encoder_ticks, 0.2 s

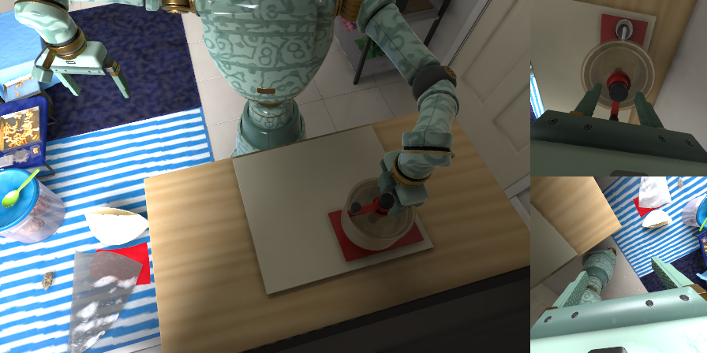R joints 139 66 -105 107 164 -137 93, 405 -354 374, 0 0 -100, 0 -100 0, 110. L joints 83 37 -50 73 132 -152 -165, 574 317 246, 1 0 -100, 97 26 0, 60. Torso joints 332. Base. Camera 888 82 940, -45 -6 -89, -8 100 -3
3626,2798,851,3261,3917,494,3111,110,2988,2473,1474,2879,3548,319,173,60,332,0,0,2048

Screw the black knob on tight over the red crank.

3626,2798,851,3261,3917,494,3111,110,3068,2480,1414,2857,3627,295,202,60,332,0,0,2048
